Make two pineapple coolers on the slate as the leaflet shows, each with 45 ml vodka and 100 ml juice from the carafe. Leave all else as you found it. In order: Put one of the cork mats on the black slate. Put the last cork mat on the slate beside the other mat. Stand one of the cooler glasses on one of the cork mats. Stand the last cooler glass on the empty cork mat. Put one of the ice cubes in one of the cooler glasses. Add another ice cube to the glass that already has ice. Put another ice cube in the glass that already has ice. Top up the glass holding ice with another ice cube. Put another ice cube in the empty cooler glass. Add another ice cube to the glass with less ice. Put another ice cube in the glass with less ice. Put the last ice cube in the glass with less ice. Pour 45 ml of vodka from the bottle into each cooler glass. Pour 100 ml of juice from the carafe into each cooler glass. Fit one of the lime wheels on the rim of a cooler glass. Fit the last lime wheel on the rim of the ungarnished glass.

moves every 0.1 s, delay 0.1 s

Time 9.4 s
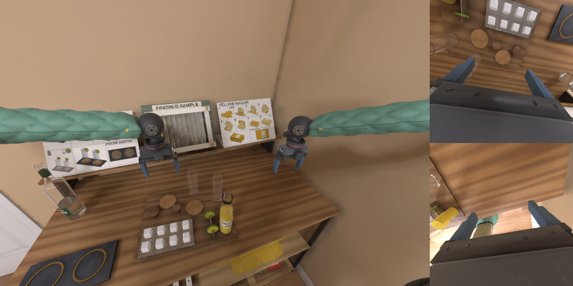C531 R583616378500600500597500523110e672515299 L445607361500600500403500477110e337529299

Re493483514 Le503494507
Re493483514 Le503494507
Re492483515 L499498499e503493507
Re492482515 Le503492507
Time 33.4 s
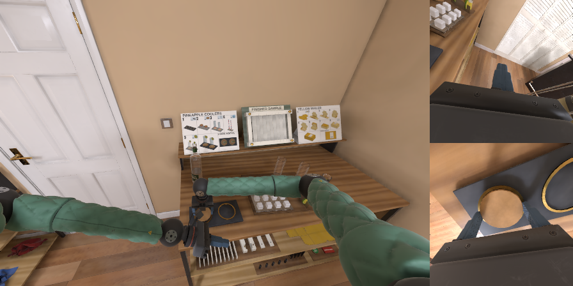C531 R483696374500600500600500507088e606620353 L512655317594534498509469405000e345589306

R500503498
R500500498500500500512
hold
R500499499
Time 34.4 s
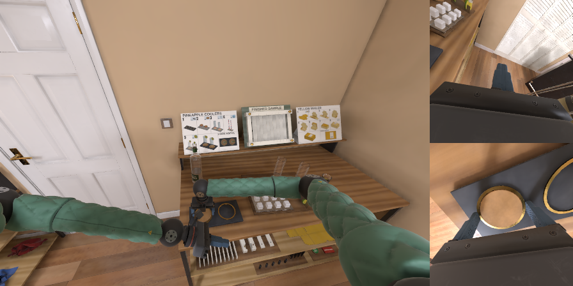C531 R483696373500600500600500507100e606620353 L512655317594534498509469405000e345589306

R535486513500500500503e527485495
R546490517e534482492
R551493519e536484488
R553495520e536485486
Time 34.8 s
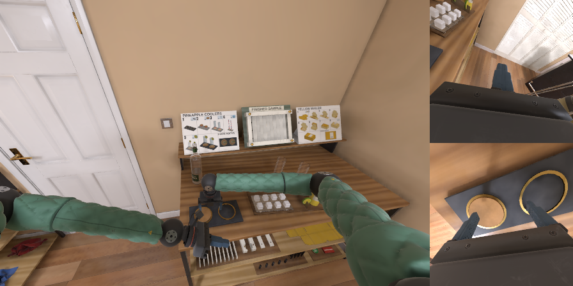C531 R496691378500600500600500507103e617614351 L513655317594534498509469405000e345589306

R550495518e532486486
R550494519e532485485
R550494518e529485485
R551493519e528485485
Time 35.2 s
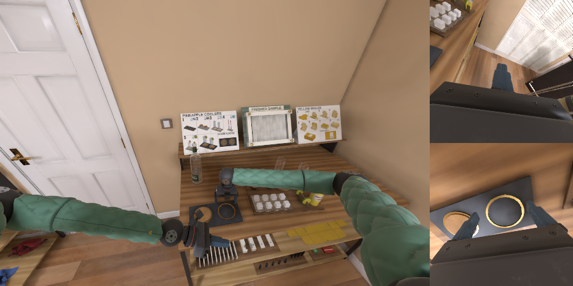C531 R518689387500600500600500507103e634607343 L512655317594535498509469405000e345589306

R551492519e525486485
R551491518e523486485
R550492518e521485486
R550494518
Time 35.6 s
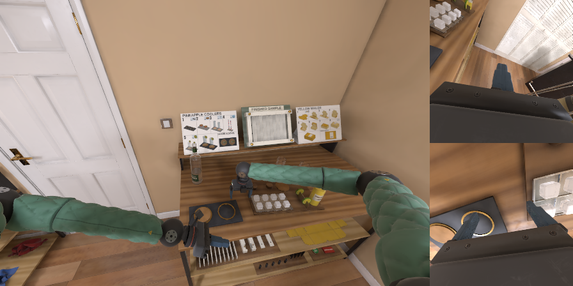C531 R541686396500600500600500507103e647599335 L512655317594535498509469405000e344589306

R550495519
R550496519
R549498519
R551499519
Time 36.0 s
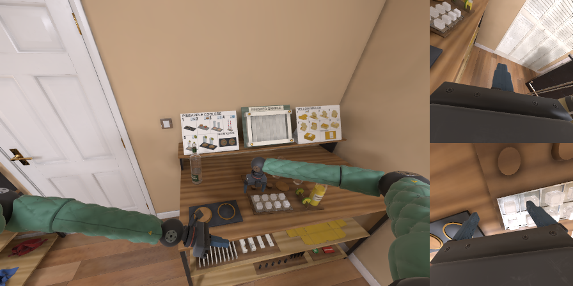C531 R563685405500600500600500507103e657593327 L512655317594535498509469405000e344590306

R551500519e509492492
R550501519
R550501519
R549502519
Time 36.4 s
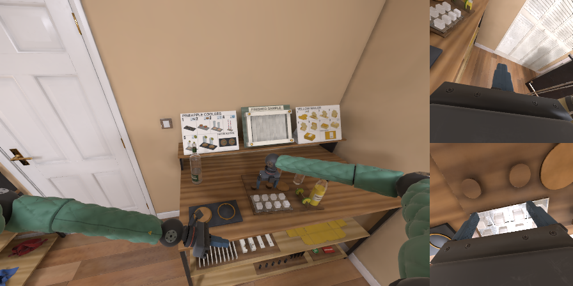C531 R586685414500600500600500507103e662589321 L512655317594535498509469405000e344590306

R550502519
R549502518
R543501517e497500504
R533500512
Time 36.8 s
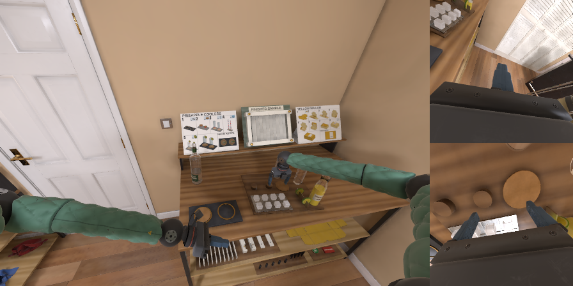C531 R607687423500600500600500507103e665588318 L512655317594535498510469405000e343590306

R520499507
R509499502
hold
hold
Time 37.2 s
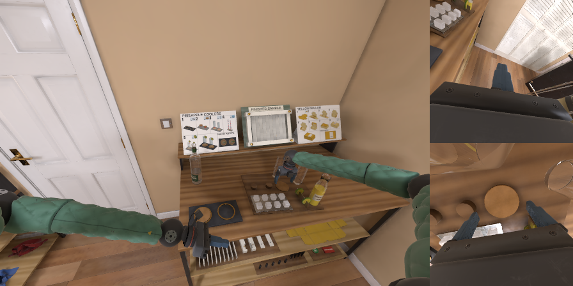C531 R617688427500600500600500507103e665587318 L512655317594535498509469405000e343590305

R500498499
hold
hold
hold
hold
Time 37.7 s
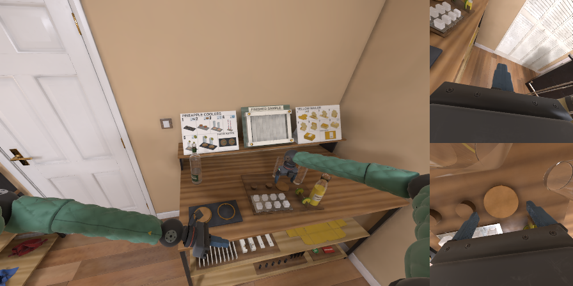C531 R618688427500600500600500507103e665587318 L512655317594535498509469405000e343590305

R498497499
hold
hold
R499498498
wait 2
R500508499
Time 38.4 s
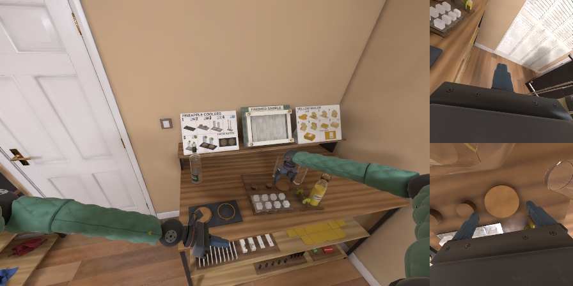C531 R617688427500600500600500507103e665587318 L512655317594535498509469405000e343590305

R500517498
R499521498
R498519499
R499512499
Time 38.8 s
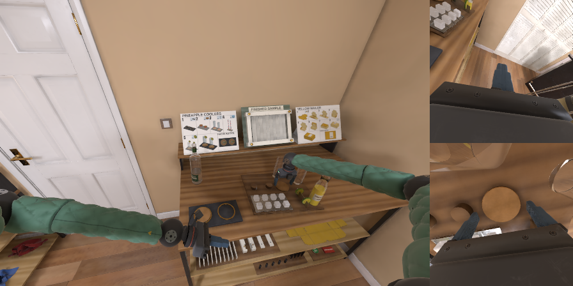C531 R618694427500600500600500507103e664590319 L512655317594535498509469405000e343590305

R500502499501500500475
R499498499 L500498497
R499499498
hold
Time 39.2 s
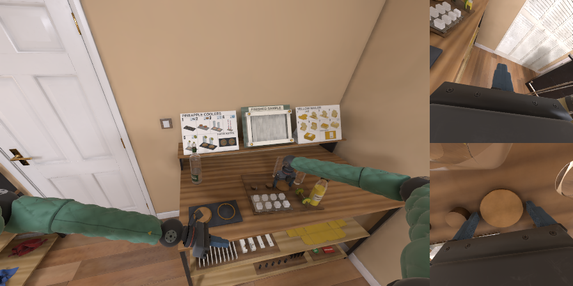C531 R617698427500600500600500507092e663591319 L512655316594535498509469405000e343590305

hold
hold
hold
hold
R499490499
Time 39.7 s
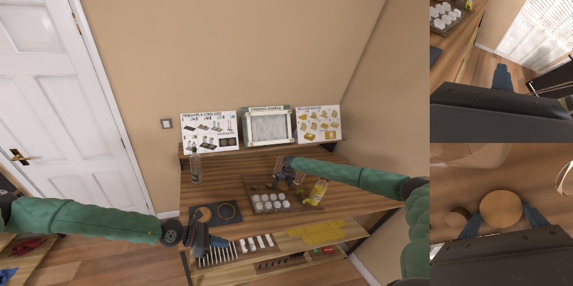C531 R618698427500600500600500507088e663591319 L512655317594535498509469405000e343591305

R497482497
R486473492
R472469485e500491504
R460475479
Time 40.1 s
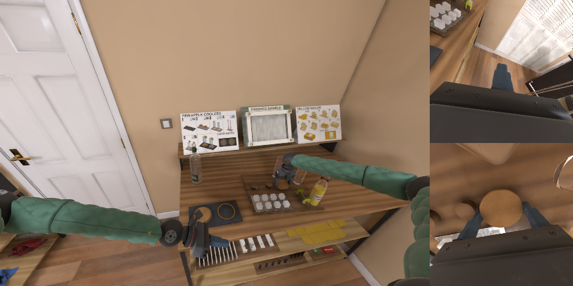C531 R613690425500600501600500507088e665589317 L511655316594535498509469405000e343591305

R453483477
R450492476
R449495476
R449497476
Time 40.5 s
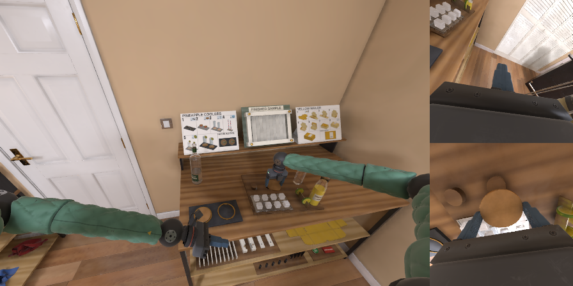C531 R593684415500600501600500507088e666587318 L512655317594535498509469405000e343591305

R448498475e485508517
R448498476
R450498476
R448499475
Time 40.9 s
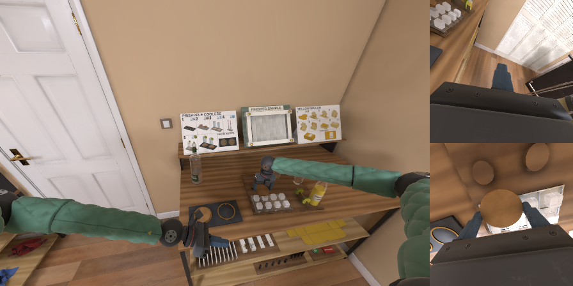C531 R571684405500600501600500507088e661589323 L512655317594535498509469405000e343591305

R449499476
R448500476e475515522
R449501476
R449501476
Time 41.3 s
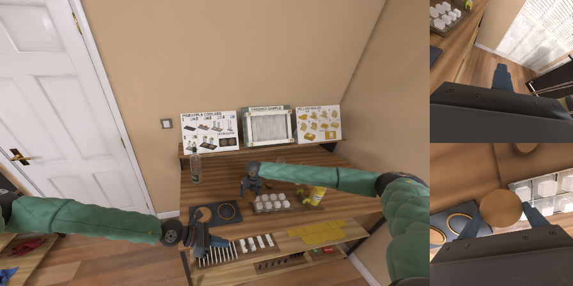C531 R549685395500600501600500507088e654595329 L512655317594535498509469405000e344590305

R450502475
R449503474e468518522
R450504475e466518522
R459506480e470518517
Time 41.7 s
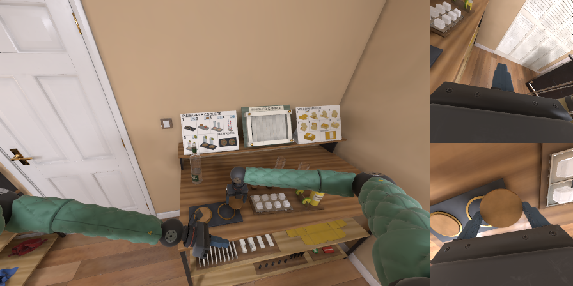C531 R527687384500600501600500507088e643602337 L512655317594535498509469405000e344590306

R470510484e475516512
R483512490
R495512496
R499508499
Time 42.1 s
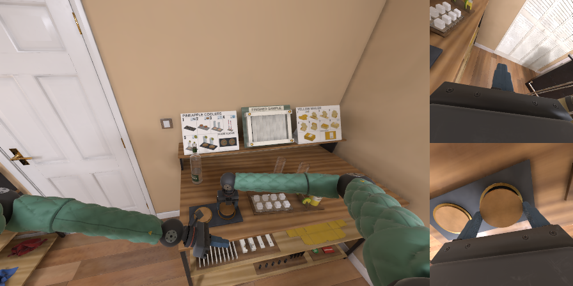C531 R517692379500600500600500507088e635608342 L512655317594535498509469405000e345590306

R500502499
hold
hold
hold
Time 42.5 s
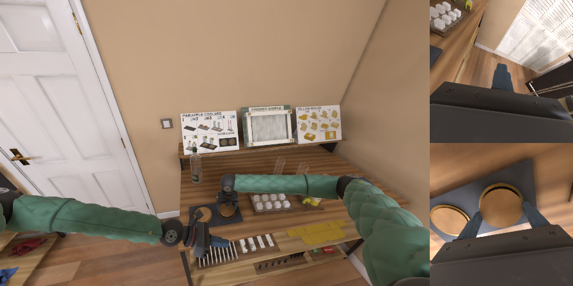C531 R517693379500600500600500507088e634609342 L512655317594535498509469405000e344590306

R499503499
R500508499
R500508499
R500506499
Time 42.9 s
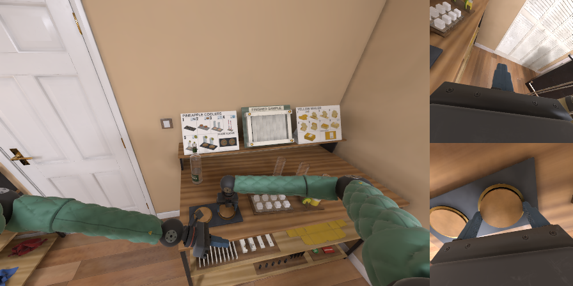C531 R517696379500600500600500507088e634610341 L512655317594535498509469405000e344590306

hold
R499500499500500500512
hold
hold
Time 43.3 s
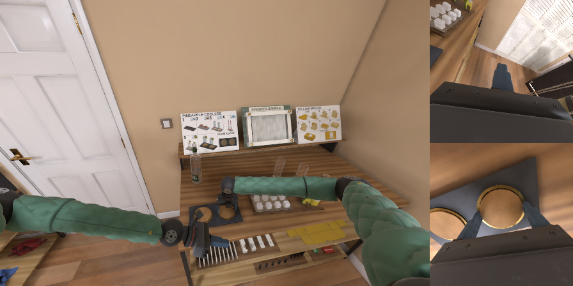C531 R517697379500600500600500507088e633611341 L512655317594535498509469405000e344590306

hold
hold
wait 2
R500491499
R502483501
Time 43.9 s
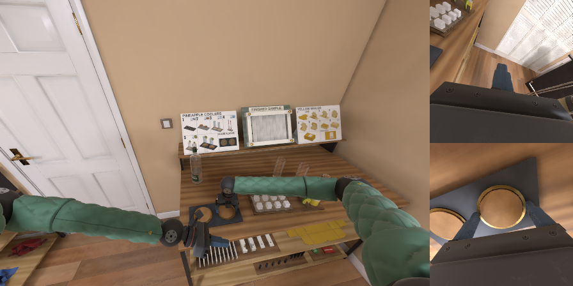C531 R517697379500600500600500507100e633611341 L512655317594535498509469405000e344590306

R514478509
R527477518500500499484
R537478525e518480495
R541480529e518480494
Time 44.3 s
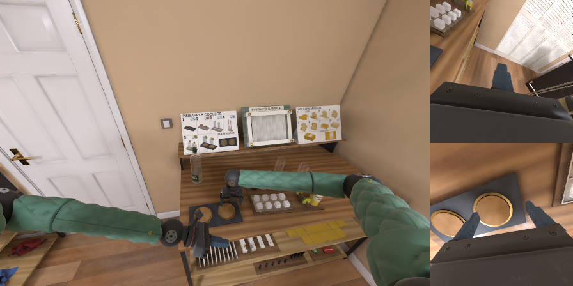C531 R525688385500600500600500507091e638606340 L512655317594535498509469405000e345590306

R541480530e517482493
R541479529e516483492
R540477529500500500500e514484493
R540477528e513485493
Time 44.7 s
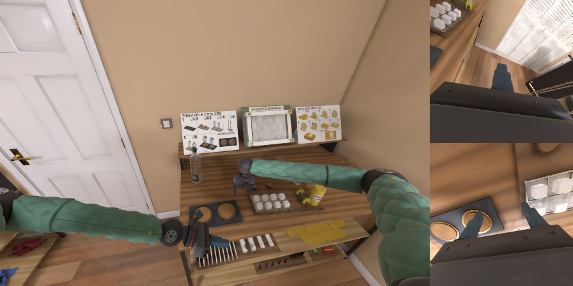C531 R543680399500600500600500507084e648597335 L512655317594535498509469405000e344590306

R540478527
R541477529
R540477528
R541475529
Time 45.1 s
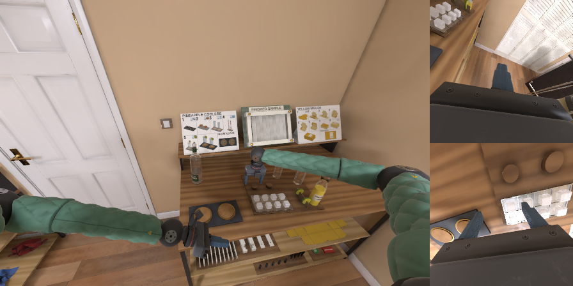C531 R561671412500600500600500507084e655590331 L512655317594535498509469405000e344590306

R540476528
R540476528e502489501
R540477527e500490503
R541477529e499493503
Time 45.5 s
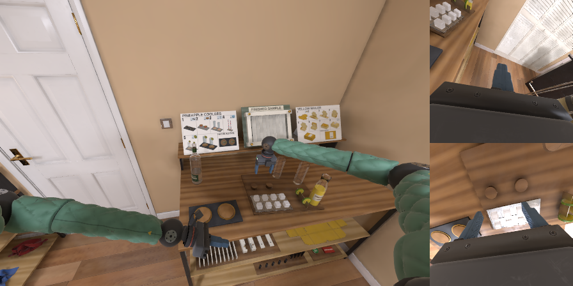C531 R579661424500600500600500507084e658584328 L512655317594535498509469405000e343590305

R540479528e496496506
R541480529e494496508
R542483530e492498510
R542487531e489500513
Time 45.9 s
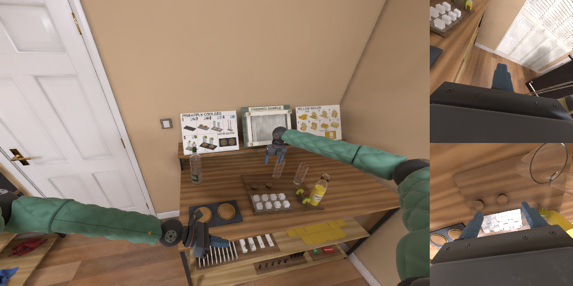C531 R597653438500600500600500507084e660580327 L512655317594535498509469405000e343590305

R540492531e486503515
R537495529e484503517
R525500520
R515501511
